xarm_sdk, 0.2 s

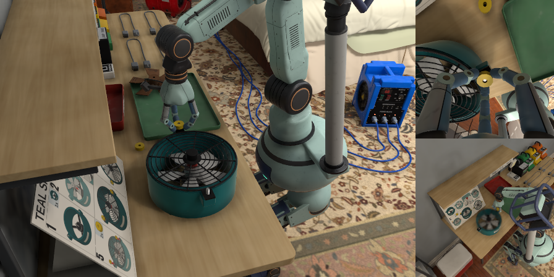R 365 97 119, 0 -1 -100, -84 -54 0, 25, tips 0 -20 146, 17 10 146, -18 11 146. Base. Camera 529 974 772, -22 -75 -62, -96 27 1
arm.set_servo_cartesian([364.7, 96.6, 119.2, 179.8, -0.3, -57.2])
arm.set_gripper_position(150)
arm.move_thumb(0.0, -20.3, 145.9)
arm.move_index(17.4, 9.8, 146.0)
arm.move_middle(-18.3, 11.0, 145.9)
base.move(0.0, 0.0, 0.0)

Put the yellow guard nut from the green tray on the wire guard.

arm.set_servo_cartesian([364.0, 97.4, 120.2, 179.8, -0.3, -49.7])
arm.set_gripper_position(196)
arm.move_thumb(0.0, -25.3, 145.9)
arm.move_index(21.4, 11.9, 146.0)
arm.move_middle(-23.3, 13.0, 145.9)
base.move(-0.1, 0.1, 0.0)
